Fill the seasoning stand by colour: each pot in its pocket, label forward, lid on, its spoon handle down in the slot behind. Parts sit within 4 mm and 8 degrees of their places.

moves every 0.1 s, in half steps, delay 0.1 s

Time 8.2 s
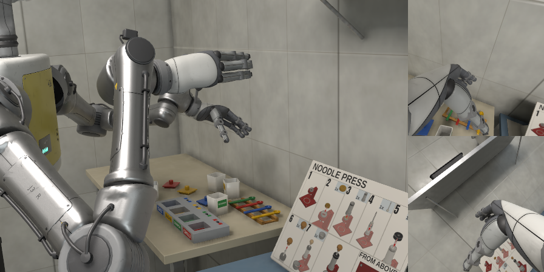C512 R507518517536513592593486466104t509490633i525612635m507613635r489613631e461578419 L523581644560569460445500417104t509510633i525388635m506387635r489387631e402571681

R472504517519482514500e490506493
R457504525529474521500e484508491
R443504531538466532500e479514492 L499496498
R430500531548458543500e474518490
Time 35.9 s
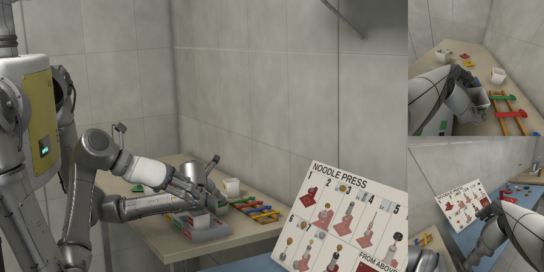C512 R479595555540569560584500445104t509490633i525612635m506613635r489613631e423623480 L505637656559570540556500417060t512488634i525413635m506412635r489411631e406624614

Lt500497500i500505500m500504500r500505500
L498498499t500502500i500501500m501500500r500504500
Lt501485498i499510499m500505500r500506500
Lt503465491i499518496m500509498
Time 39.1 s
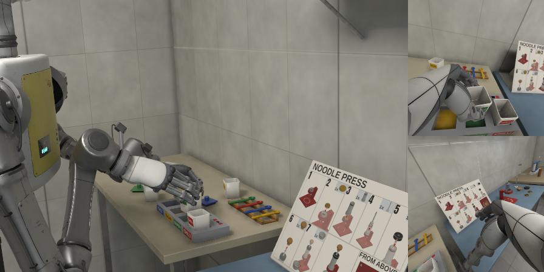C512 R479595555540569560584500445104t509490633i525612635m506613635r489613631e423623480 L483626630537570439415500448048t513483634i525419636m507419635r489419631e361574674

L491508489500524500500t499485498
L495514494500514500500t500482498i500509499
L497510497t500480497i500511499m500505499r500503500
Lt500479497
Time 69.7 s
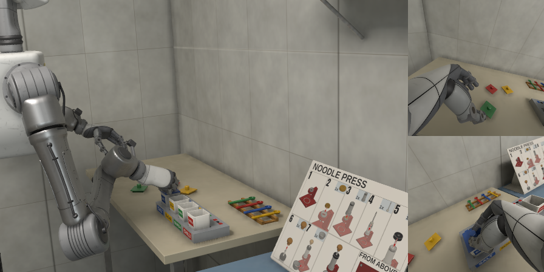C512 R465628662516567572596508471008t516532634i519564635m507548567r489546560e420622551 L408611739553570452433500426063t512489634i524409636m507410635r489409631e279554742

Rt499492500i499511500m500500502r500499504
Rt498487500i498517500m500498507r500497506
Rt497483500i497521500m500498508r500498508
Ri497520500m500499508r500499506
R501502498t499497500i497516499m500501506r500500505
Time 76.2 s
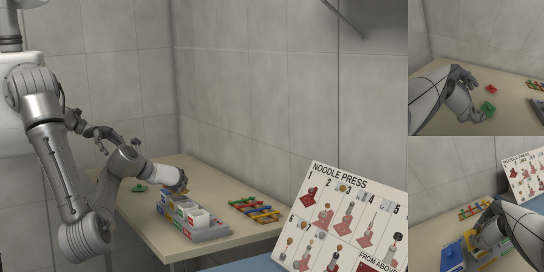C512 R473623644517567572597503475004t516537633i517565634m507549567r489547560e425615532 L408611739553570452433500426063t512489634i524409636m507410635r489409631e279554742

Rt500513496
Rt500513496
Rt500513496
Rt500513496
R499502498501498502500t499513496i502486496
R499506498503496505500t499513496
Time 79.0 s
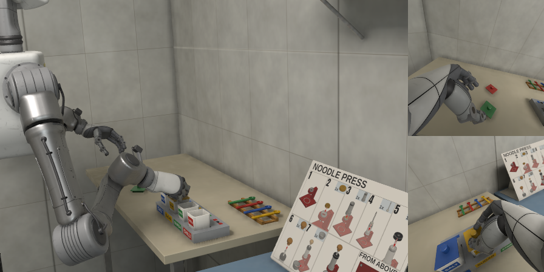C512 R473627644514566573597505477016t515528633i517573634m507548570r489545563e423615531 L408611739553570452433500426063t512489634i524409636m507410635r489409631e279554742

R501502498t498488499i499513500m499500505
Rt499494500m500500504r500498504
Rt500504500
R499500498t501507501i498501500
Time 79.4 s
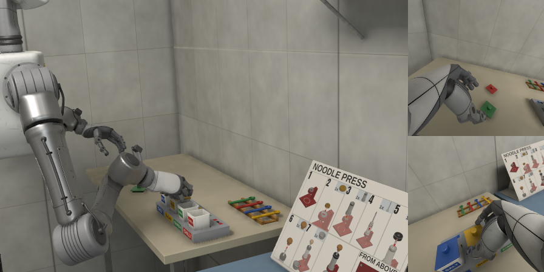C512 R473628645515567573597505477040t512512634i517590635m507547579r489544570e423615531 L408611739553570452433500426063t512489634i524409636m507410635r489409631e279555742

R499494498i499495500
R499490498t501504500i500493500
R499480498t500502500i500493501
R500470500i501495501e517494505
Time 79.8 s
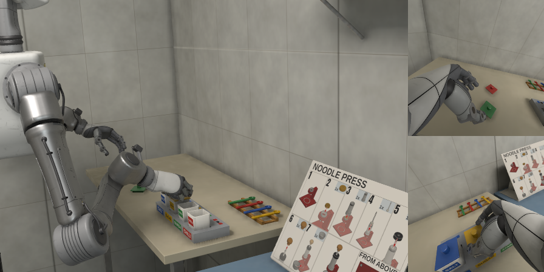C512 R473627645514567573597505476031t513519634i515586635m507547580r489543571e423615531 L408611739553570452433500426063t512489634i524409636m507410635r489409631e279554742

R499468510500496500500e526494512
R496472526500492500500e529498523
R495482553500484500500e538502540
R493492579500476500500e547500553
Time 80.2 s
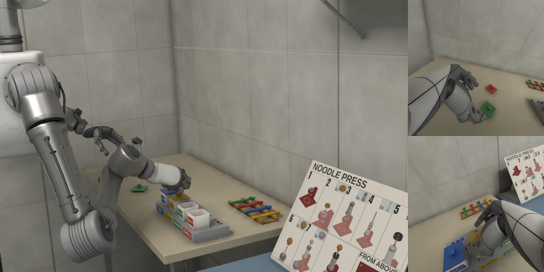C512 R473621647513567573598505479028t514520634i516581636m507547580r489543571e428614534 L408611739553570452433500426063t512489634i524409636m507410635r489409631e279554742

R493498596500472500500e552498563
R491500600501472498500e553492566
R489502599501470498500
R490502597500470500500
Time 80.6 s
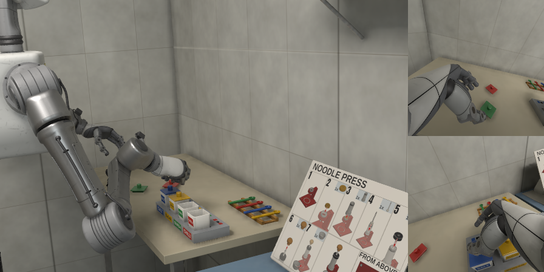C512 R471620670497567574600504500028t514520634i516581636m507547580r489543571e441613550 L408611739553570452433500426063t512489634i524409636m507410635r489409631e279554742

R489506599500470500500e548484571
R491506600500470500500e549478573
R491508600500472500500e545476574
R491510600502472499500e540472576
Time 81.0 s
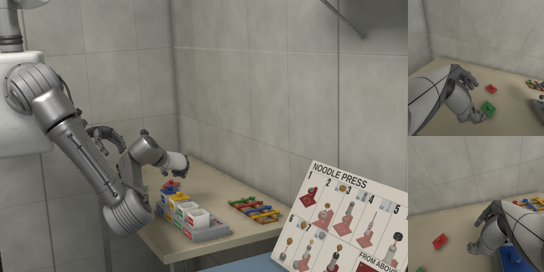C512 R468622689483567572598504520028t514520634i516581636m507547580r489543571e448610562 L408611739553570452433500426063t512489634i524409636m507410635r489409631e279554742

R491512600502470499500
R492514598500472500500
R491516600500472500500
R491518595501472498500e528458588
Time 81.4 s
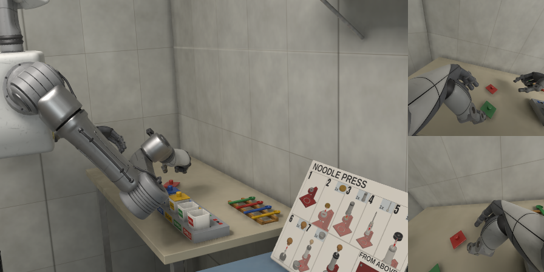C512 R466625711469567567592503540028t514520634i516581636m507547580r489543571e456604579 L408611739553570452433500426063t512489634i524409636m507410635r489409631e278554742

R494526584501476498500e520462579
R495534565500482500500e505474566
R496534536502490501500e494490542
R499528512
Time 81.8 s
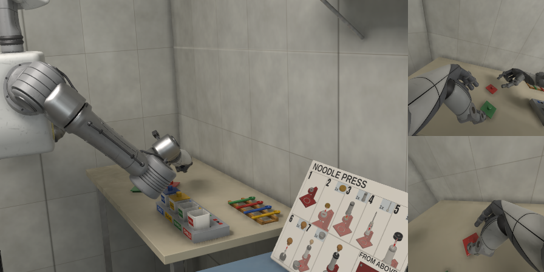C512 R464631729457568560583503556028t514520634i516581636m507547580r489543571e460597595 L408611739553570452433500426063t512489634i524409636m507410635r489409631e278555742

R500516500501500498500
R499504498
R499498498500500500500
hold
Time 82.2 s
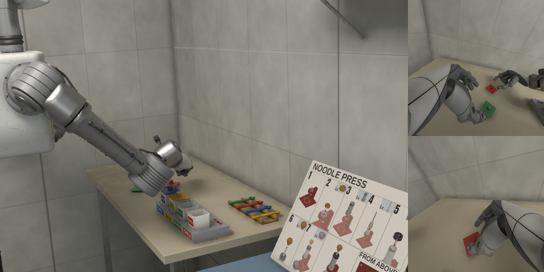C512 R463635731457568560582503557028t514520634i516581636m507547580r489543571e458597598 L408611739553570452433500426063t512489634i524409636m507410635r489409631e278554742

hold
R494510505t500501500i500496500
R489522509t501504500i500493500
R488530511t501507500i500490500
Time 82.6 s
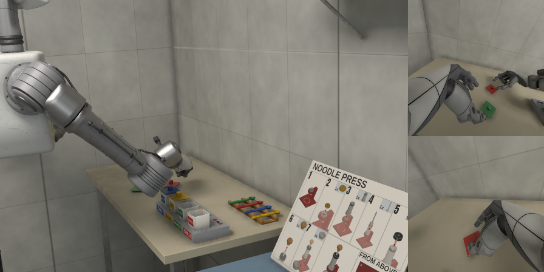C512 R462638732456567559582503557025t514521634i516578636m507547580r489543571e456598599 L408611739553570452433500426063t512489634i524409636m507410635r489409631e278554742

R491530510t502510500i500489499
R494526507t502511500i501489499
R498520499t502511500i500494500
R499510498t501508500i500496500
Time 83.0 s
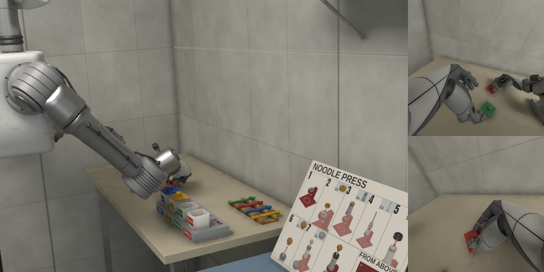C512 R461644734456567559582503557007t516533634i517566635m507547580r489543571e452600602 L408611739553570452433500426063t512489634i524409636m507410635r489409631e278554742

R499502498t500501500i500499500
Rt500503499i501493498
Rt500509497i502487496m500500497r500500497
Rt501514495i503483494
Rt501514495m500500496r500500497
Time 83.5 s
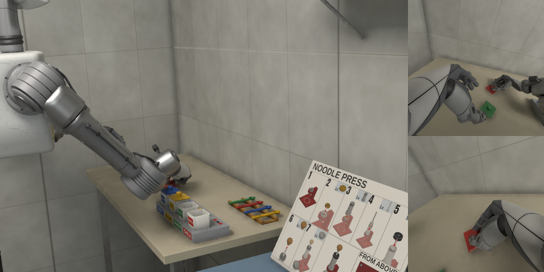C512 R461644734456567560582503557004t516536634i517564635m507547578r489543569e452600602 L408611739553570452433500426063t512489634i524409636m507410635r489409631e278554742

R499496496t501516495i503483494m500500497r500500497
R499476496t501514496i502485495m500500497r500500497
R500452494t500512497i501487496m500500497r500500497
R503424484500502500500t500507498i500492498m500500497r500501497e535478481
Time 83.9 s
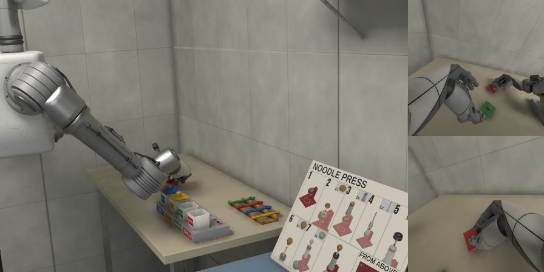C512 R461640733457568560582503557004t516535634i517563635m507547574r489543565e454599601 L408611739553570452433500426063t512489634i524409636m507410635r489409631e278554742

R505408468500506500500t500508498m500500497r500501497e541478468
R510408447500510500500t501510497i502490497m500500497e537486453
R513420427502512501500t501511497i502488496m500500497r500501498e529496438
R516438411502516501500t501513496i502487495m500501497e518504424
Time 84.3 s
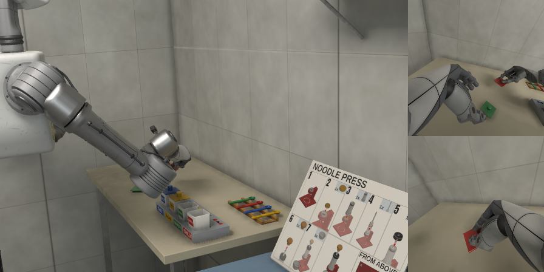C512 R464622723461568563586503551004t516535634i517564636m507547570r489544562e461597590 L408611739553570452433500426063t512489634i524409636m507410635r489409631e278554742

R519456399500518500500t501515495i502485494r500501499e508512417
R522474392500520500500t501516495i503484494m500501499r500502499e497518412
R522486390500520500500t501516495e489520409
R520494389500520500500t501516495e484518408
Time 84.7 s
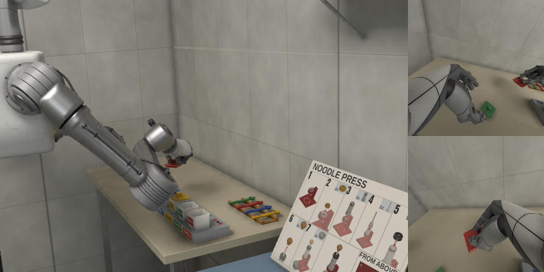C512 R468616705470568567592502539004t516535634i517563635m507548568r489546561e462600576 L408611739553570452433500426063t512489634i524409636m507410635r489409631e278554742

R520496389499520502500t501516495e477516408
R521498387499522502500t501516495e473512407
R521500387500522500500t501516495e471508406
R521500387500522500500t501516495e467504407
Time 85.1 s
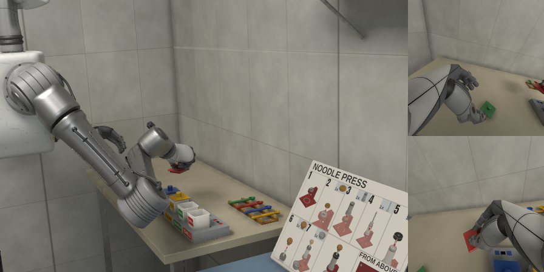C512 R473615681480567571597503524004t516535634i518563635m507548568r489547560e457603556 L408611739553570452433500426063t512489634i524409636m507410635r489409631e278554742

R522500390500522500500t501516495e465500408
R522500390500520500500t501516495e460494409
R522502390500520500500t501516495e458490410
R521502387500522500500t501516495e456486410
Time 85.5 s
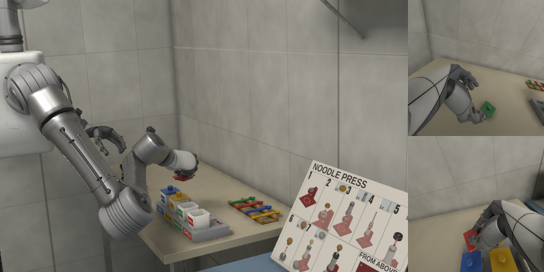C512 R479615655493567574600503507004t516535634i518563635m507548568r489547560e447602531 L408611739553570452433500426063t512489634i524409636m507410635r489409631e278554742

R521502387500522500500t501516495e455482414
R521502387500522500500t501516495e450478414
R522504390500522500500t501516495e449472418
R522504390500522500500t501516495e446468421
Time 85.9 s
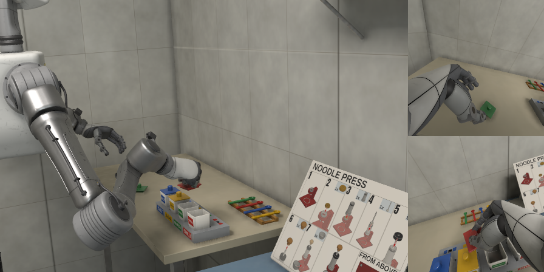C512 R485616632504567574600503491004t516535634i518563635m507548568r489547560e437597513 L408611739553570452433500426063t512489634i524409636m507410635r489409631e279554742

R522504392500522500500t501516495e445466425
R519516401500520500500t502516495e443472437
R514532419500516500500t502516495e445482454
R508538450500510500500t502516495e459498477
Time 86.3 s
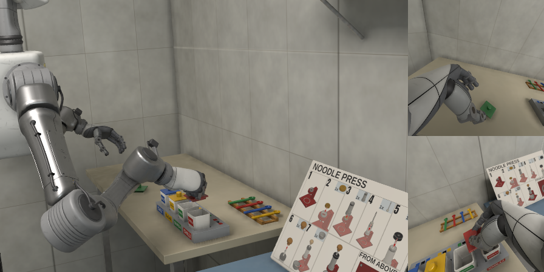C512 R489619612514567573597504478004t516535634i518563635m507548568r489547560e426591499 L408610739553570452433500426063t512489634i524409636m507410635r489409631e279554742

R504534478t502516495e474508496
R502520494t502516495e487508502
R499506498499502498500t502516495e495504503
Rt502516495
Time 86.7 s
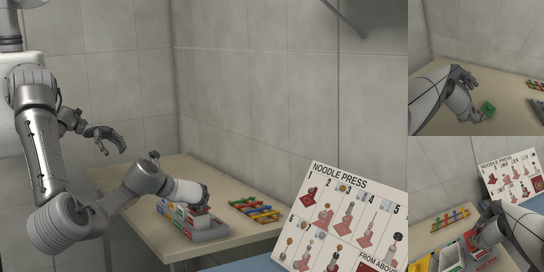C512 R490624609516567572597503476004t516535634i518563635m507548568r489547560e422592498 L408611739553570452433500426063t512489634i524409636m507410635r489409631e279554742

R496498499500500500500t502516495
Rt502516495
Rt502516495
hold
R499502498499504502500
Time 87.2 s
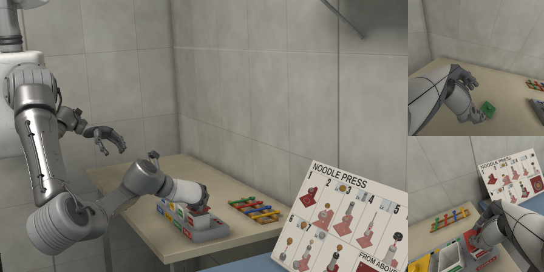C512 R490624609516567572597503476004t516535634i518563635m507548568r489547560e422592498 L408611739553570452433500426063t512489634i524409636m507410635r489409631e279554742

R497506497499506502500
R496506499
R498508499
R499508498
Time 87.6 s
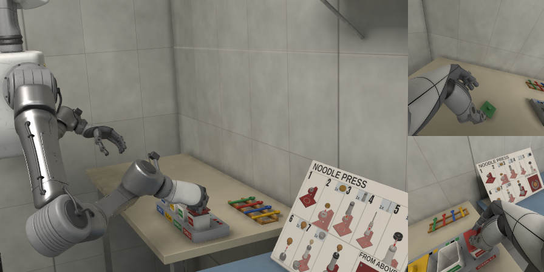C512 R490626609517568571596504473004t516535634i518563635m507548568r489547560e421594500 L408611739553570452433500426063t512489634i524409636m507410635r489409631e279554742

R499508498
R499506498
R499506498
hold
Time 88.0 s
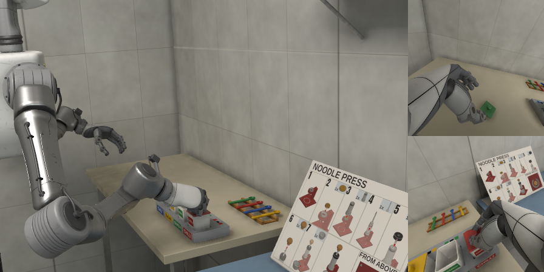C512 R490627609517568572596504473004t516535634i518563635m507548568r489547560e420595500 L408611739553570452433500426063t512489634i524409636m507410635r489409631e279554742

hold
R499498498
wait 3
R498500499t501509498i501490497
Rt500502500i500498500
R498502499t500499500i500501500
hold
Rt500499500
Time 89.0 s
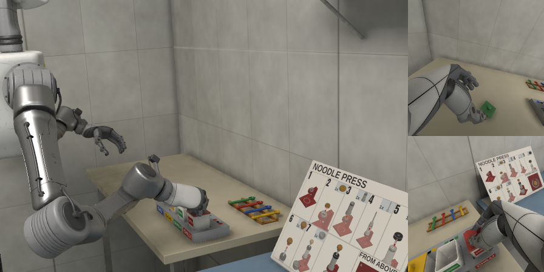C512 R490627609517568572596504473006t516535634i518565636m507548568r489547560e420595500 L408611739553570452433500426063t512489634i524409636m507410635r489409631e279554742

Rt500498500i500501500
Rt499495500i499504500
Rt498490500i499510499m500499505r500498504
Rt498485500i499515499r500497507
Rt497481500i499519499m500498505r500497507
Rt497482499i499516499m499500507r500499506
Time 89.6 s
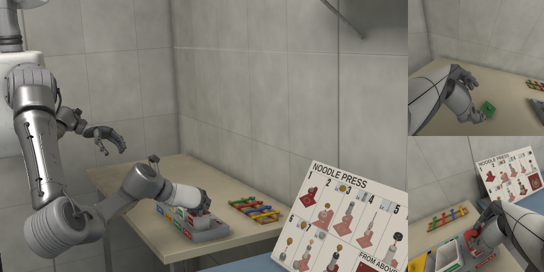C512 R490627609517568572596504473020t515526633i517576635m507547573r489544566e420595500 L408611739553570452433500426063t512489634i524409636m507410635r489409631e279554742

Rt498485500i499511500r500500504
Ri499502501m499501505r500500503
R499502498500500500500i500495501m500500502
R499500498t499496501i500493501
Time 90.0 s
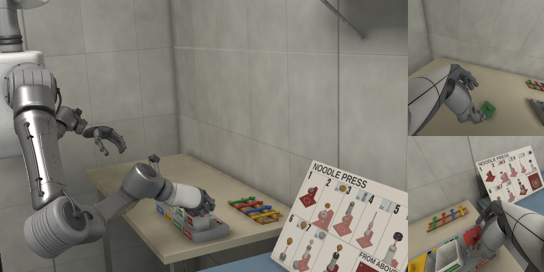C512 R490627609517568572596504473039t513513633i516589635m506547579r489544571e420595500 L408611739553570452433500426063t512489634i524409636m507410635r489409631e279554742

R498496499500500500500t500501500i500499500
R498488499t501506500i500498500
R499478498t501510500i500498500
R499470498t500504500i501492499r500500499
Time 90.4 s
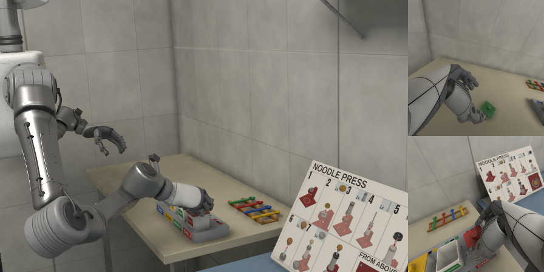C512 R490626609517568572596505473036t513513634i516584635m507547580r489543571e421594500 L408611739553570452433500426063t512489634i524409636m507410635r489409631e279554742

R499464496t499498500i500499500r500500501
R497460491t500499500e517476486
R494454484t501502501i500502501r500500501e515466477
R494454479t501504500
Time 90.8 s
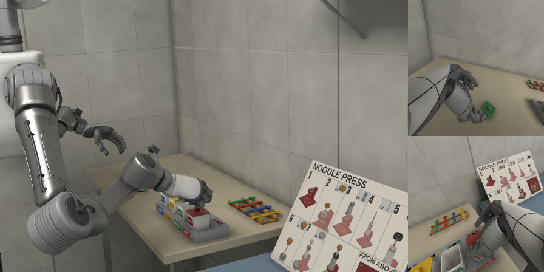C512 R490619608517568572596505473033t513515634i516581635m507547580r489543572e423591498 L408611739553570452433500426063t512489634i524409636m507410635r489409631e279554742

R493464481t500503500i500497500r500500499
R496478486t501509499i501490499m500500498r500500497
R498490493t500501500i500501500m500500501r500500499
Ri500503500m500500501r500500501
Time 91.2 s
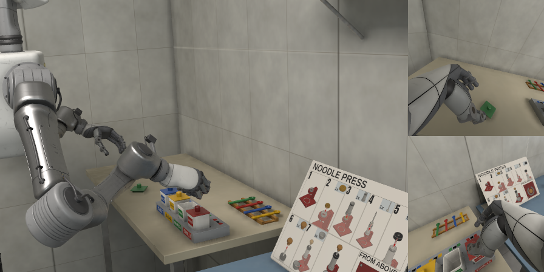C512 R489612605517568572596505473027t514520634i517578635m507547579r489543571e424585494 L408611739553570452433500426063t512489634i524409636m507410635r489409631e279554742

hold
Rt500499500
Li500499500
Lt500504501i499495501m499509497r499504499
Lt498511501i496487501m499525485r498521491
